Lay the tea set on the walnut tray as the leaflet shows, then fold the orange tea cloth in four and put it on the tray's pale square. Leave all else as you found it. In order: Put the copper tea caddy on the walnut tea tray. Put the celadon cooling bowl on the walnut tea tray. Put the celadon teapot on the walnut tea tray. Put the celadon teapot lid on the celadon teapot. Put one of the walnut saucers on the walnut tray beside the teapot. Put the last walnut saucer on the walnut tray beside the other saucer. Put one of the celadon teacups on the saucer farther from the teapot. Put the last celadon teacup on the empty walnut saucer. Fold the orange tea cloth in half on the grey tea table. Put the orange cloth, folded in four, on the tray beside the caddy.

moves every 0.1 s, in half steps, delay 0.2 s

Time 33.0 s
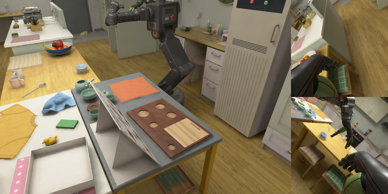C531 R462590824481596480432472432081t515499625i521595626m504595625r487596621l473595607e549583872 L408602767499600500569500427096t515512623i521394624m504394625r487393622l472396602e426569673

hold
hold
hold
hold
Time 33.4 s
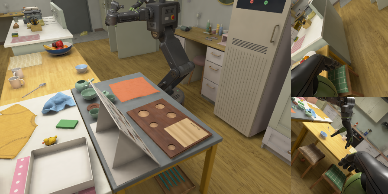C531 R461590823481596480432473432081t515499625i521595626m504595625r487596621l473595607e549583872 L408602767500600500569500427096t515512623i521394624m504394625r487393622l472396602e426569674

hold
hold
hold
L504500502500500498500
